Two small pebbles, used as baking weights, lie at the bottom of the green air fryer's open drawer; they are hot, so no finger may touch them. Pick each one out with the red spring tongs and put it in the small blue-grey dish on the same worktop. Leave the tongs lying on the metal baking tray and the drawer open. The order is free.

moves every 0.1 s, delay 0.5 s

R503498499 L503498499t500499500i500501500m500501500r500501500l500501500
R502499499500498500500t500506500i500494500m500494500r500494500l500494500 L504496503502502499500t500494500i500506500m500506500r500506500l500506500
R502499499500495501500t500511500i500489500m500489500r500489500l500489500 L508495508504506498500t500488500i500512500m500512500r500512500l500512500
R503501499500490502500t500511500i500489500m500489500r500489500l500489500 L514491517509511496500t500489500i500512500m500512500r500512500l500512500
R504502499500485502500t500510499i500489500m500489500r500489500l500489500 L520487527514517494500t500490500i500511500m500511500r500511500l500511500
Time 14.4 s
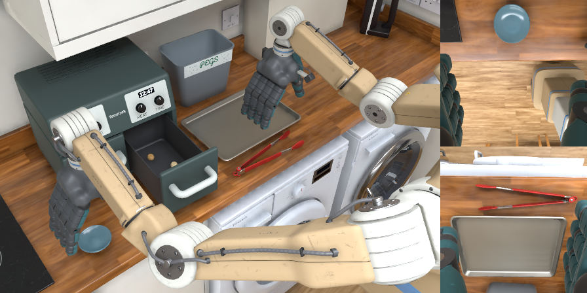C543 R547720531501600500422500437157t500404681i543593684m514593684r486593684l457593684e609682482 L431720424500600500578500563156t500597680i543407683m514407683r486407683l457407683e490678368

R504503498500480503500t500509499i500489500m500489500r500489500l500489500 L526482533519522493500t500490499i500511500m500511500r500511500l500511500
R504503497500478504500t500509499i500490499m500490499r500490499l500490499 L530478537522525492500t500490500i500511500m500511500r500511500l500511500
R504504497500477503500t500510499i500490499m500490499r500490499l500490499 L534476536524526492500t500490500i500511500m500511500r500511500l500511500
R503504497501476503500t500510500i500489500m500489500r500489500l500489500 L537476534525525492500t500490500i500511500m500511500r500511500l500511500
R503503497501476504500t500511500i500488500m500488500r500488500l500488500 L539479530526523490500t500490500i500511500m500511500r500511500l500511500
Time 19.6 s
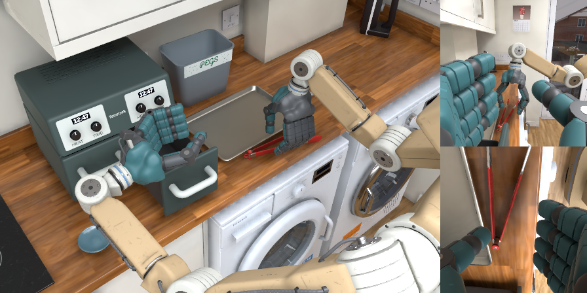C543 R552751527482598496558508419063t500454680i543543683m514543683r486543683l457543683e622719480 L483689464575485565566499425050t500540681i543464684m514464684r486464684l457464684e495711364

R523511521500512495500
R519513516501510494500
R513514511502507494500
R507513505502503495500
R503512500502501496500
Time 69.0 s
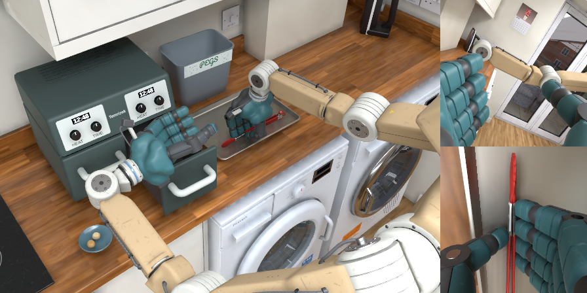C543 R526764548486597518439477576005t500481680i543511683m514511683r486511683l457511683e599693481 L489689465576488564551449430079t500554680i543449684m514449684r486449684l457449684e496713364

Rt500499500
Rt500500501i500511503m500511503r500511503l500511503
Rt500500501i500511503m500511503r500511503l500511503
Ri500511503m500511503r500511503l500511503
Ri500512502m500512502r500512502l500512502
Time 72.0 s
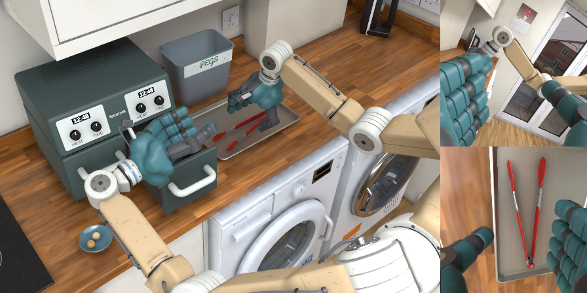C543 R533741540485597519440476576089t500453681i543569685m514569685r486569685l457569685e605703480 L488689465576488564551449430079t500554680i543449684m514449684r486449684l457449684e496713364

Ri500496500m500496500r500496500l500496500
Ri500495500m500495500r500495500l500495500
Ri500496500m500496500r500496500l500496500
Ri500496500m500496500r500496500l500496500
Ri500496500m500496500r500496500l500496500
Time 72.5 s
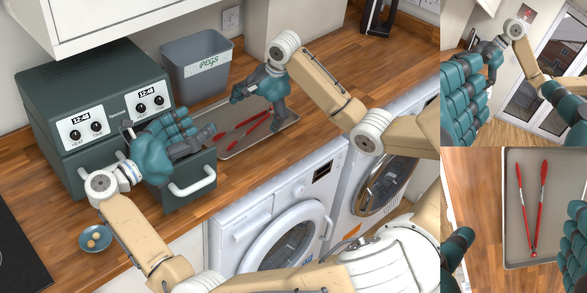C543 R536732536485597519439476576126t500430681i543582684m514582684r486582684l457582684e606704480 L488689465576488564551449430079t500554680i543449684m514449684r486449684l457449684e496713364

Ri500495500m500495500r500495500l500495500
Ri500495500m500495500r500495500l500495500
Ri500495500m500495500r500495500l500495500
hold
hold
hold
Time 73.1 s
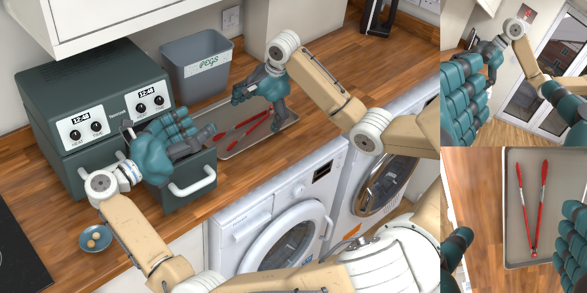C543 R536732536486597518439477576121t500429680i543575684m514575684r486575684l457575684e606704480 L488689465576488564551449430079t500554680i543449684m514449684r486449684l457449684e496713364

hold
hold
hold
hold
hold
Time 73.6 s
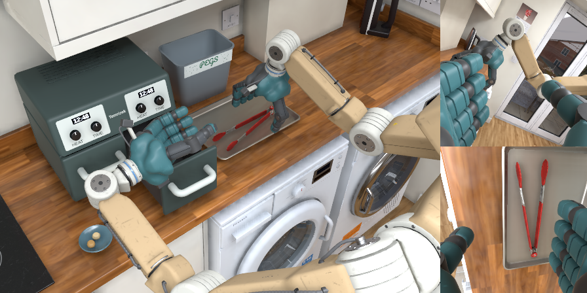C543 R536732536486597518439477576115t500429680i543569684m514569684r486569684l457569684e606704480 L488689465576488564551449430079t500554680i543449684m514449684r486449684l457449684e496713364

hold
hold
hold
hold
hold
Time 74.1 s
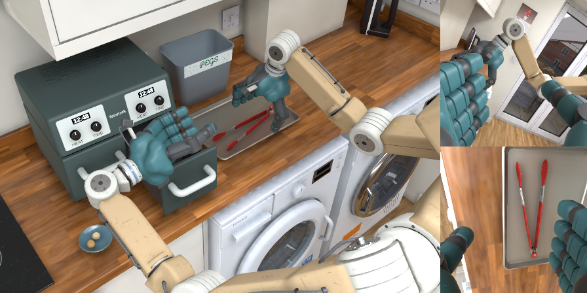C543 R536732536486597518439477576115t500429680i543569684m514569684r486569684l457569684e606704480 L488689465576488564551449430079t500554680i543449684m514449684r486449684l457449684e496713364

done
